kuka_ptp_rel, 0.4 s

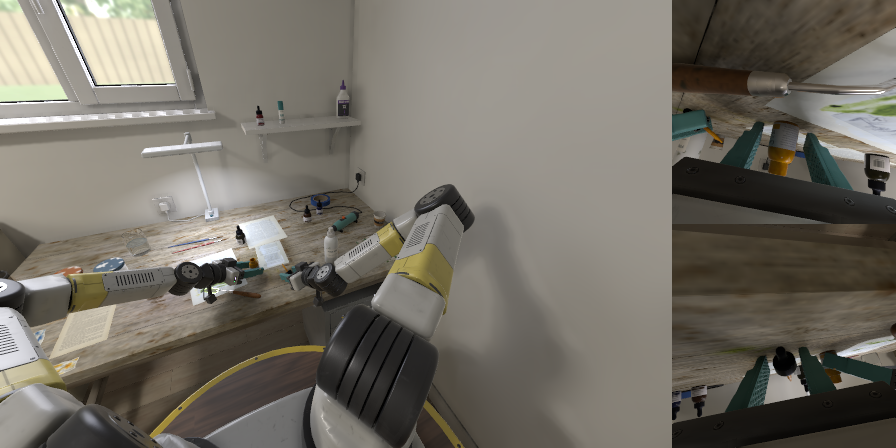R joints 57 73 43 127 -16 -43 -64, 639 -152 16, 81 31 -49, -35 94 0, 41. L joints 40 82 52 99 -37 -1 -55, 715 -39 20, 47 -73 -50, 84 54 0, 55. Camera -53 -37 663, 77 -34 -54, -40 -92 0

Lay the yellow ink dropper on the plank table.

R: PTP_REL {A1 0.27, A2 -2.63, A3 0.85, A4 1.98, A5 1.29, A6 -0.02, A7 0.63}
L: PTP_REL {A1 2.00, A2 -2.28, A3 0.53, A4 2.83, A5 0.28, A6 0.13, A7 0.35}
